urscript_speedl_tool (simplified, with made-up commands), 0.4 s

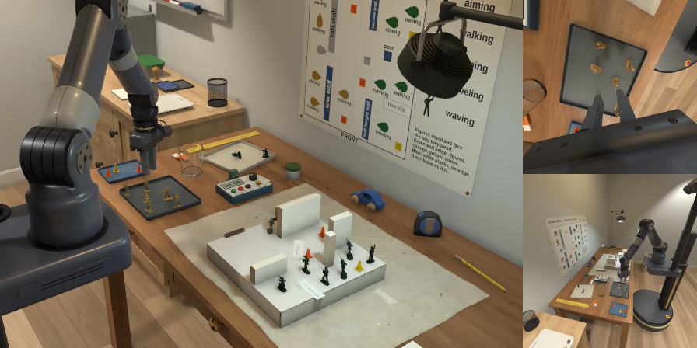R -314 749 1500, 1 100 -2, -33 -1 -94, 25. Base. Camera 861, 1 45 89, 100 -2 0

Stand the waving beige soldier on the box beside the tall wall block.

speedl(in_tool([-0.098, -0.104, 0.026, 0.00, -0.01, 0.52]), a=5)
rq_move(196)
set_base([0.000, 0.000, 0.000])
